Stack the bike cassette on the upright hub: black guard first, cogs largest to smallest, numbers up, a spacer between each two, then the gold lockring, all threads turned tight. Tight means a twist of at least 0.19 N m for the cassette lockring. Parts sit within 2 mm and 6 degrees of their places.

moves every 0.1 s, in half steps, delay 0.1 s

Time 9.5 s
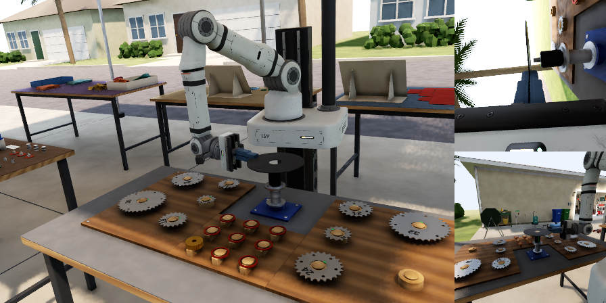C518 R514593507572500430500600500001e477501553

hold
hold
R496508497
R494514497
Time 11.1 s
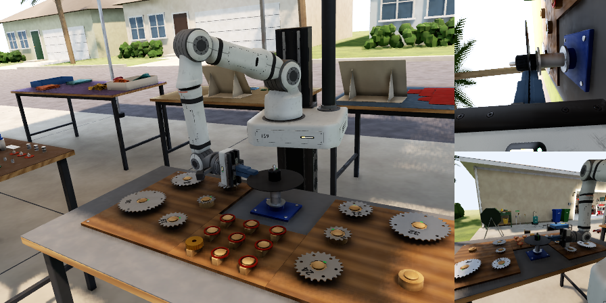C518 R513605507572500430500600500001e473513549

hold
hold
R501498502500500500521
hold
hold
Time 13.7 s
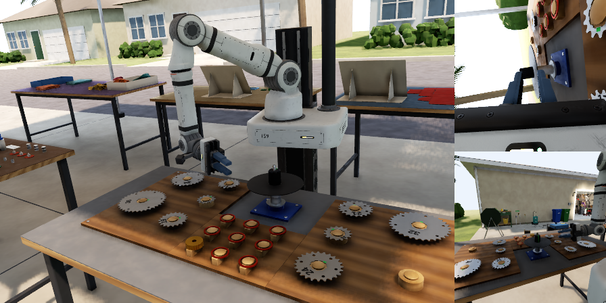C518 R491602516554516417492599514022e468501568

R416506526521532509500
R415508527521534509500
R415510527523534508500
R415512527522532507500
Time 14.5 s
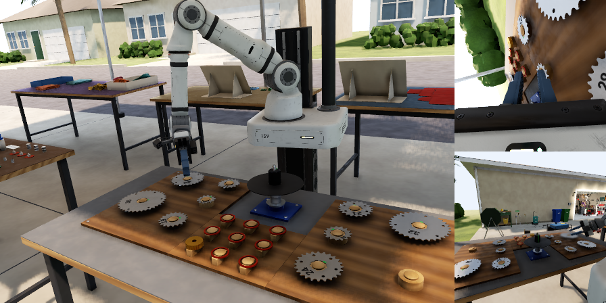C518 R457606526511546412495589546022e470489584

R419520527522534500500
R419522527522532500500
R420528524521532498500
R425532521521530498500
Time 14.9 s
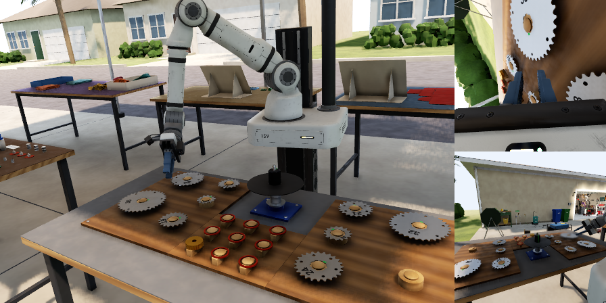C518 R441610532492559420506581559022e471487586

R443536512514520497500
R463534503
R482524500
hold
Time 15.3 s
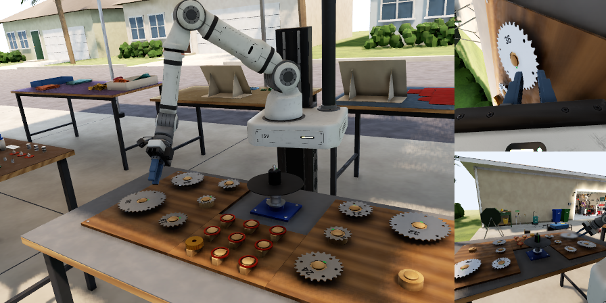C518 R429617534482567428517574565022e469491585

hold
hold
hold
R503510496
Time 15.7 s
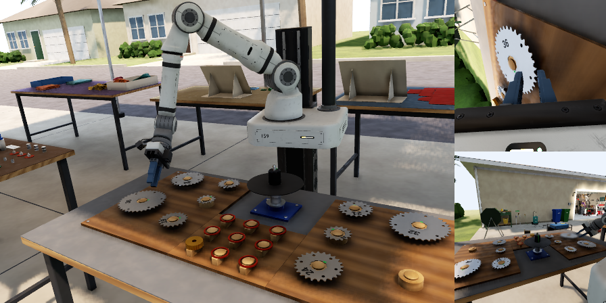C518 R428618534482567428517574565022e468492585

R503520492
R501524484
R497518477500502500500
R497512477
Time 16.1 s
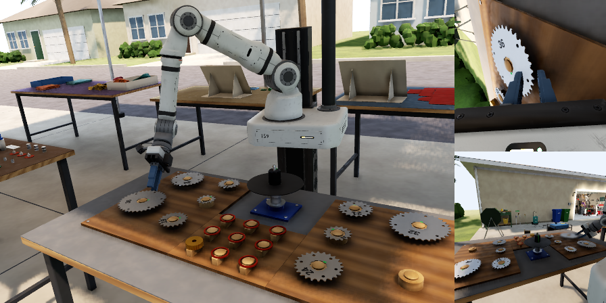C518 R428622532482567428517574565022e466494583

R496506480
R495502487
hold
R500500500500500500497
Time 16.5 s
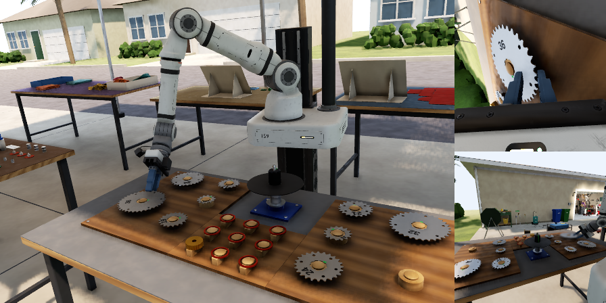C518 R427623528481567428517574565022e466496580

hold
R500500500500500500481
hold
hold
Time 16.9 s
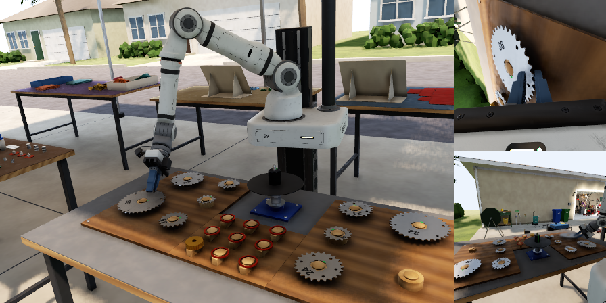C518 R428623529481567428517575564013e466496580

hold
hold
R500498500488500504500
R499490498474500507500
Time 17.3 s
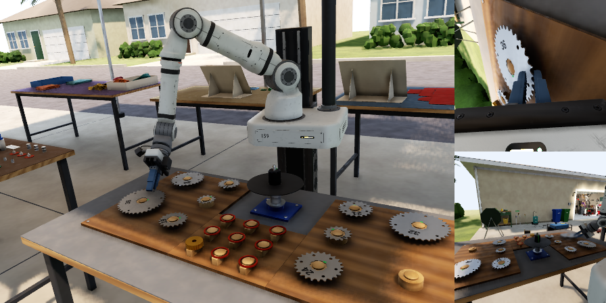C518 R428622529481565426516576563011e466496580

R499482498466502509500
R499476498466502509500
R501472497466500509500
R501468497466498509500
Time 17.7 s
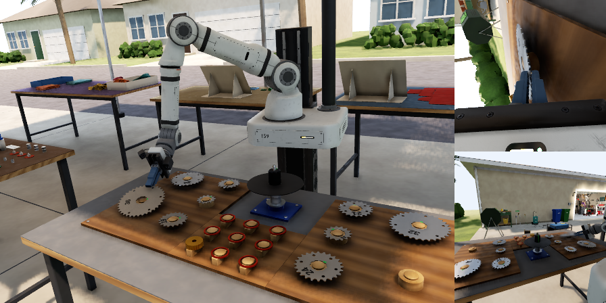C518 R427617528477543413511590541004e462502584

R511456499476492506500
R522438495486482503500
R547424487490472503500
R569422482489468501500
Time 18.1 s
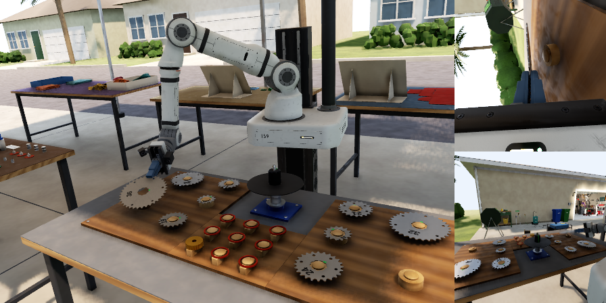C518 R430607527483528405505596528001e461503587

R589430476487464500500
R600440475487464500500
R606452474487464500500
R609460472486464499500
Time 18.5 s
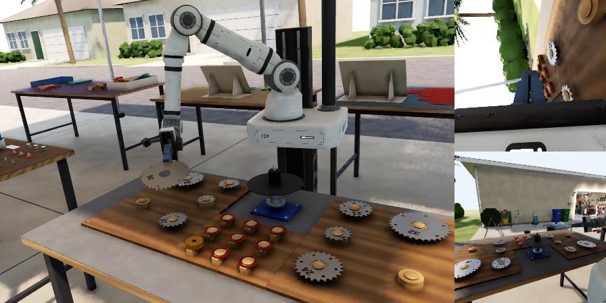C518 R448594523507521402499598521001e466494586

R614468472486462499500
R614474472486462496500
R615478473486462496500
R616482475486464496500
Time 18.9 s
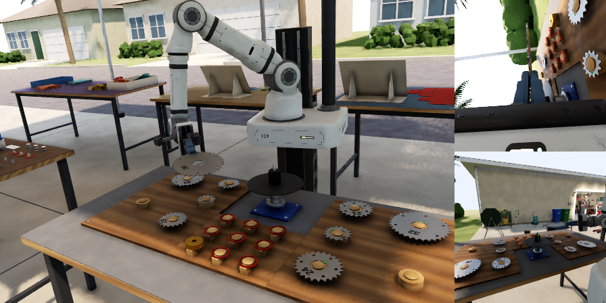C518 R470588517532512406496599512001e470491580

R616488475488464495500
R616492475487464493500
R616498475489464492500
R612504477490468494500
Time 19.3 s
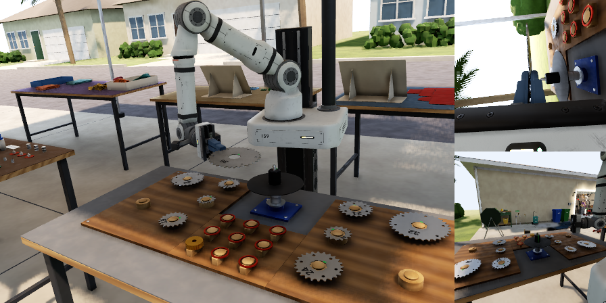C518 R494586512554504416498600503001e473492569

R602512478494480497500
R586522479
R562528485
R538530491
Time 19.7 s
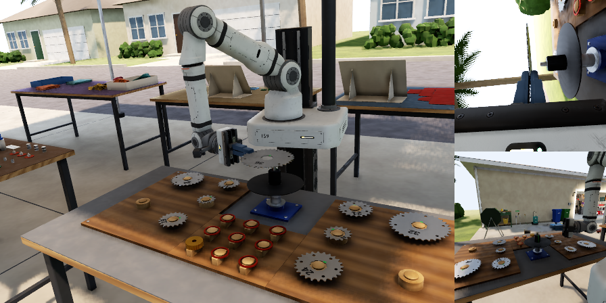C518 R513589508564500423500600500001e477497556

R514520497
hold
hold
R500498500
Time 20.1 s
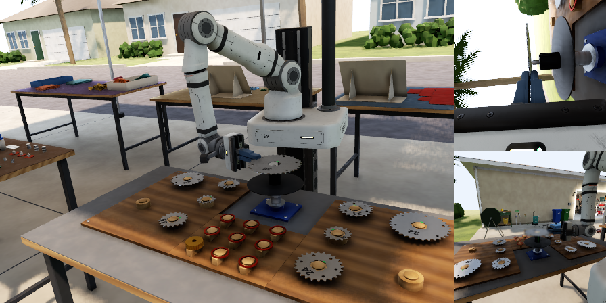C518 R516593507564500423500600500001e478501552

hold
R500502500499498498500
R498510501
R498516501498500496500
R500518500
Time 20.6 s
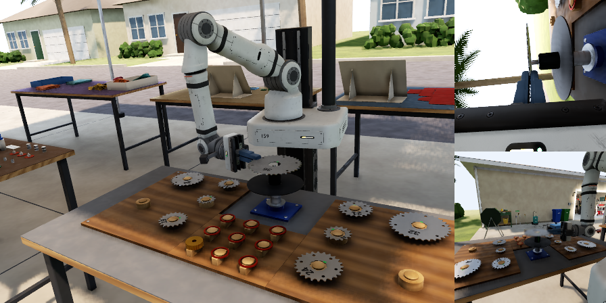C518 R516594507565500424500600500001e477502552

R500516500
R500518500
R501518502501500502500
R500514500505500504500
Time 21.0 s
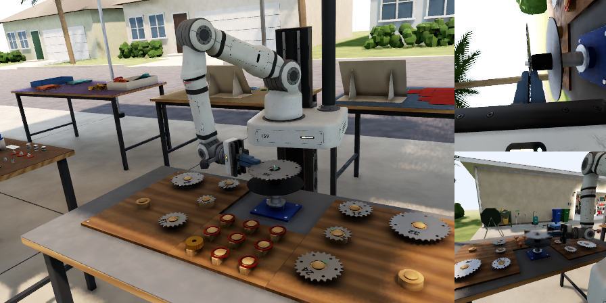C518 R516598507564499423501600499001e475506550

R500512500508500507500
R500512500511500508500
R500512500511500508500
R500512500509500509500
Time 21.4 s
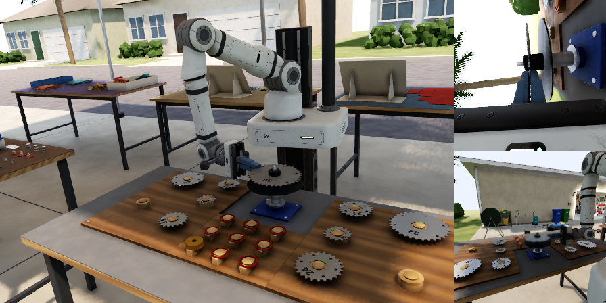C518 R516601507564506423497600505001e476505551

R500508500508500507500
R500504500
hold
hold
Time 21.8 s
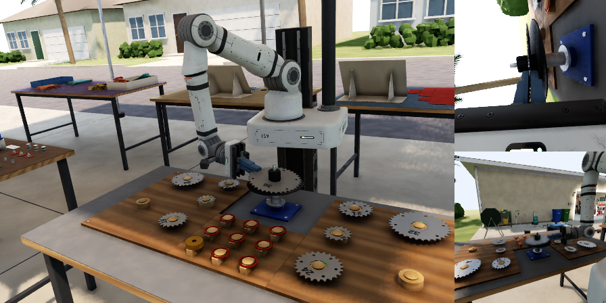C518 R516603507564513424492599511001e477503551

hold
R501498502500500500511
hold
hold
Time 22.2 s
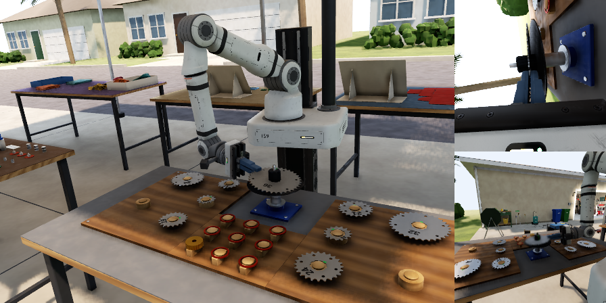C518 R516603507564514424492599511001e477503551

R500500500
R497500504
R490500512
R485500519
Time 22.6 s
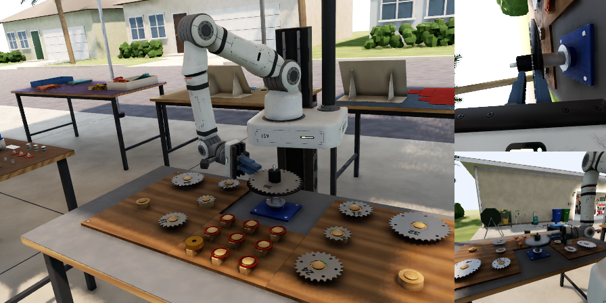C518 R516603507564513424492599511012e477503551

R480500522
R484498517
R491498509
R499500503
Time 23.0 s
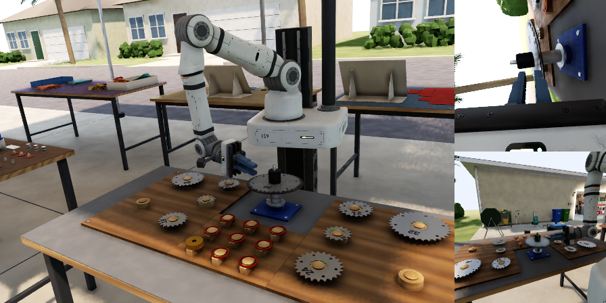C518 R512603511564513424492599511012e474503555

hold
hold
R500474500
R499448498501500502540
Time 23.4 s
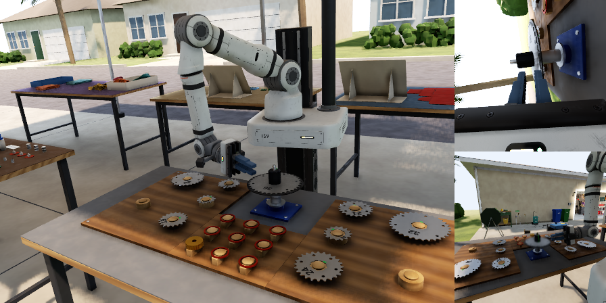C518 R512603511564513424492599511012e474503555

R500422496509498509540
R501408493517494516540
R499398489526492523534
R498398483529492525500
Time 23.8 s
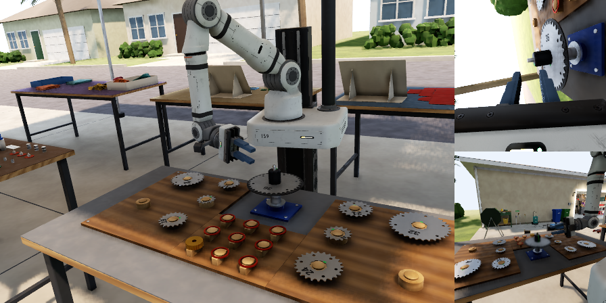C518 R512589510564521426486598516032e484485561

R497400477530492527500
R496402466528492528500
R495408455528492528500
R495416444528494528500
